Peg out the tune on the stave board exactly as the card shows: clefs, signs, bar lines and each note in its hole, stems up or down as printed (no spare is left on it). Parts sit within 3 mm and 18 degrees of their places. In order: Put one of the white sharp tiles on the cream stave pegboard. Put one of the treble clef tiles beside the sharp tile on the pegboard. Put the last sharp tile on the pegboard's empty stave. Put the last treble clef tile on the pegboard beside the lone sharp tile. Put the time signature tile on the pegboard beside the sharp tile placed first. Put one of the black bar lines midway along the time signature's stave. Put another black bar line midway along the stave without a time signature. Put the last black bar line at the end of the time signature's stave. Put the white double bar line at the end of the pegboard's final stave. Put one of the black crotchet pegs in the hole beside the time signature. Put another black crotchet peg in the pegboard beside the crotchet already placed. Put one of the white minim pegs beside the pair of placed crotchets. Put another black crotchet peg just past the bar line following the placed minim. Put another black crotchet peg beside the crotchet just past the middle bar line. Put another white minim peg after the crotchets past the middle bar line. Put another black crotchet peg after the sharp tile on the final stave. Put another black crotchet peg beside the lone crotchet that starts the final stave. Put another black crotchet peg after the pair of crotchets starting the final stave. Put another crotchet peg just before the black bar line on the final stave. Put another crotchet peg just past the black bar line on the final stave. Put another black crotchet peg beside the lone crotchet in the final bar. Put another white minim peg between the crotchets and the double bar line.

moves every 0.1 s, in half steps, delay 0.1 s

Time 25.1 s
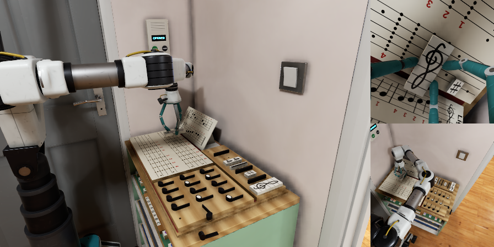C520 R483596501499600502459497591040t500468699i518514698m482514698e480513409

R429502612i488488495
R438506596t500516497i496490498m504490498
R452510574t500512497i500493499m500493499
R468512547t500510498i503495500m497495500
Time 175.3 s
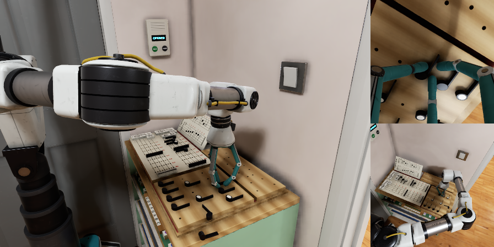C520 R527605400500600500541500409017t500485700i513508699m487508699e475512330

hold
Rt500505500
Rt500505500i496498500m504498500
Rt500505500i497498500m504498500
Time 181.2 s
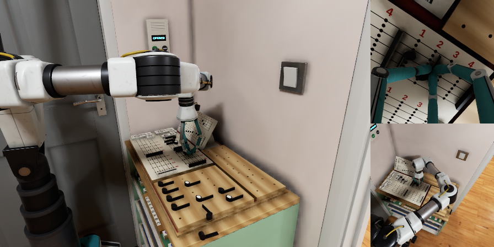C520 R502603454502600500545499411000t500492698i505504699m496504699e486512368

Rt500499500i501500500m498501500
Rt500498500i501501500m498501500
Rt500497500i502501500m498501500
Rm498501500
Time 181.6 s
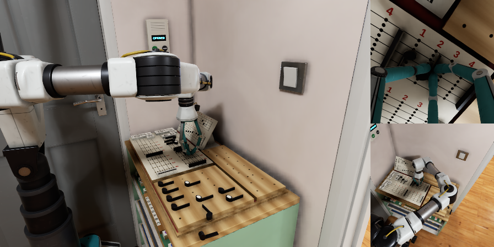C520 R502603454502600500545499411005t500490699i506505700m494505699e486512368

Rt500500499
R498492501t500501500i503501500m498500500
R498482501t500500501m498500501
R498474501t500499501m497500500
R498470501i501500500
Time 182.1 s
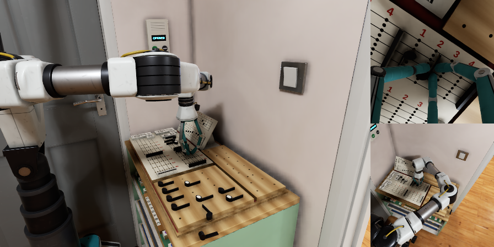C520 R502602454502600500545499411010t500489699i510507700m491506699e486511368

R494476502t500504500i496497500m504497500
R487484505m503498500
R479492507499500503500t500504500i496497500m503498500e500494506
R474496509t500504500i496497500m504498500
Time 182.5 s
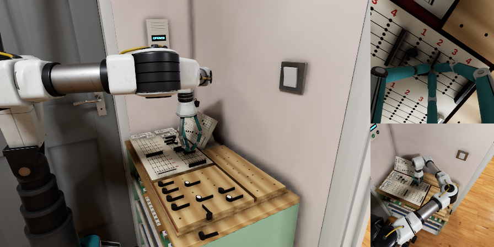C520 R502598454502600500545499411005t500491699i507505700m492504699e486510368

R477498506499500503500t500504500i496497500
R482502504501500502500t500504500m504498500
R490506501t500503499i496498498m503498499
R494512502500502500500t500505498i493496497m507496497
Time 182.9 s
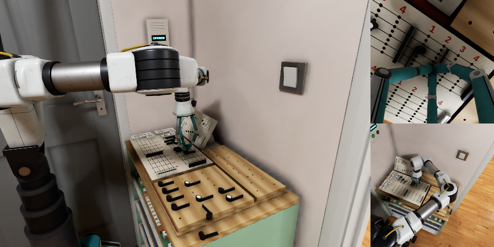C520 R498598455500600499545499411000t500494700i505503700m494503700e486509369

R496516501500506500500t500505498i492495497
R498518501500506500500t500507497i490494496m509495496
R498522501500506500500t500513495i483490492m516491493
R498520501t500516494i479488490m520489491
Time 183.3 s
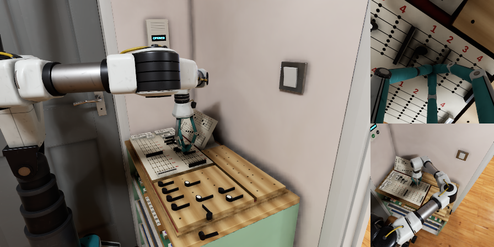C520 R498600455500600500543500410000t500495699i504503700m495503699e486510369

R498516501t500516494
R498512501500502500500t500515494
hold
hold
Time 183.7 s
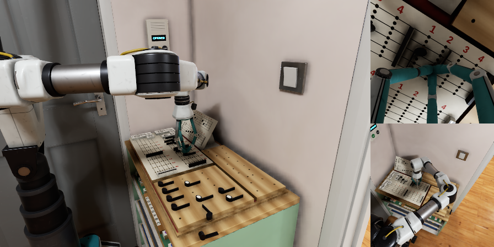C520 R498601455500600500541500409000t500496699i504503699m495503699e486511369

hold
R497510499
R497504499i481488491m519489491
R497498499t500509496i487492494m513493494
R497490499t500498499i499499498m502499498
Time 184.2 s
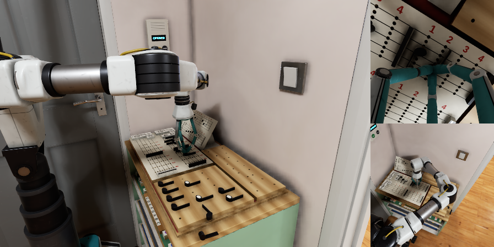C520 R498601455500600500541500409000t500496699i504503699m495503699e486511369

R497482497t500491500i507503500m494504500
R499474492t500496501i503502501m497502501
R501476472t500493501i507504501m493504501
R504482450
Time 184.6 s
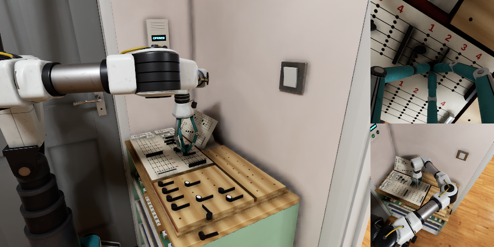C520 R498599454500600500541500409008t500489699i508505700m491505699e485510368

R506490420
R508494396
R511496378e475494390
R510498371
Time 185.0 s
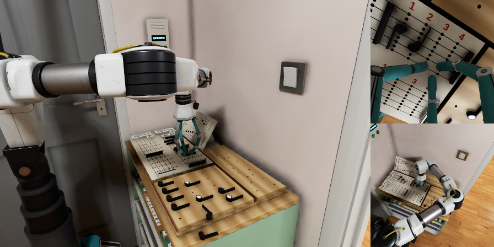C520 R500597440500600500541500409016t500485699i512507700m487507699e484509356

R512498369
R512500369
R510502376
R510506389
